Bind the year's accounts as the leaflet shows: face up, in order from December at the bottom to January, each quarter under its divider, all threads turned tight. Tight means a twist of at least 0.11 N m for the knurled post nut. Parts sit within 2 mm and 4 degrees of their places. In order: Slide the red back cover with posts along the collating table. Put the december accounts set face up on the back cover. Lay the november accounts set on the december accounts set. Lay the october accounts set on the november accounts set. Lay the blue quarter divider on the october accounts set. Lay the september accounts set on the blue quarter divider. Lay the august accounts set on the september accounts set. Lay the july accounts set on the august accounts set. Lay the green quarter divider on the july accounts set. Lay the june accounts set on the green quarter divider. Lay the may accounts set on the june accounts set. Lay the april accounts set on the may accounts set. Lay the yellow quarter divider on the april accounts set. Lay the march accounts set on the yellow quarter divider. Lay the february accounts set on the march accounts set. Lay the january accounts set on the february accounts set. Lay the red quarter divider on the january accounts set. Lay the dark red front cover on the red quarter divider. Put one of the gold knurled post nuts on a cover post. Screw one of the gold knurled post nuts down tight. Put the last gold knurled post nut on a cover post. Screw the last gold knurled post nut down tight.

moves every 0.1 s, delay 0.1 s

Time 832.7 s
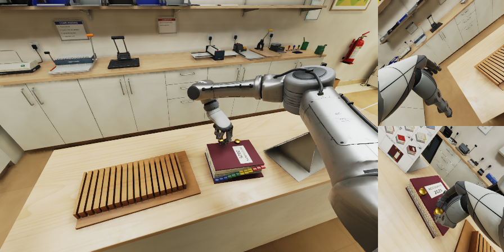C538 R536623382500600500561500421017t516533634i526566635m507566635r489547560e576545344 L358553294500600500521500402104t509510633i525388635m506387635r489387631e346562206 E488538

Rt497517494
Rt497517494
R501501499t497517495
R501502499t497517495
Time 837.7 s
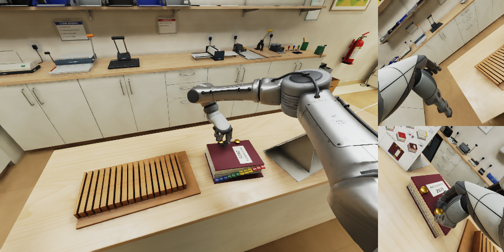C538 R536626383500600500561500421016t516533634i526566635m507566634r489547560e575548344 L358554295500600500521500402104t509510633i525388635m506387635r489387631e346562206 E488538

Rt494516495
Rt494517495
Rt494517495
Rt494517495
Rt494517495
Rt494517495
Rt494517495
R502500498t494517495
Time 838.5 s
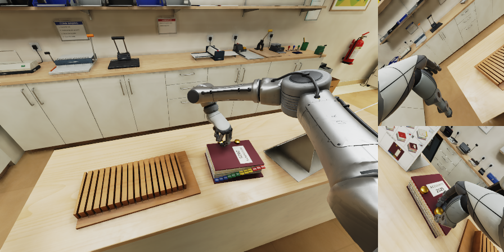C538 R536626383500600500561500421016t516533634i526566635m506566634r489547560e576548344 L358554295500600500521500402104t509510633i525388635m506387635r489387631e346562206 E488538

R502496498t494517495
R501494499t494517495
R501492499t494516494
R501493499t493516494
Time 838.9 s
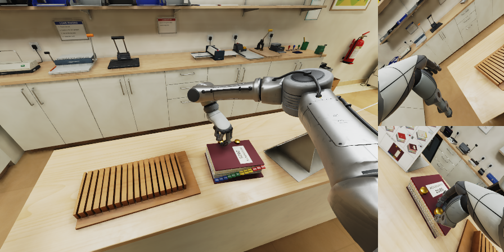C538 R536624382500600500561500421016t516533634i526566635m506566634r489547560e576547344 L358554294500600500521500402104t509510633i525388635m506387635r489387631e346562206 E488538

R501495499t493516494
R501497499t493516495
Rt493516495
Rt493516495
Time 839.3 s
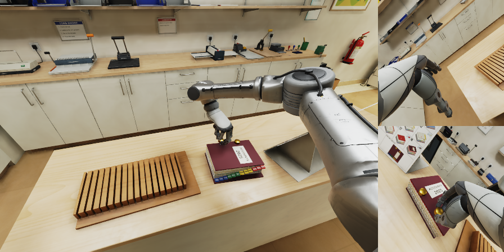C538 R536623382500600500561500421017t516533633i526566635m506566634r489547560e576546344 L358554294500600500521500402104t509510633i525388635m506387635r489387631e346562206 E488538

Rt493516495
Rt493516495
R501501499t493516495
R501502499t493516495
R501504499t493516495
R501505499t493516495i498492497
R501505498t493516495
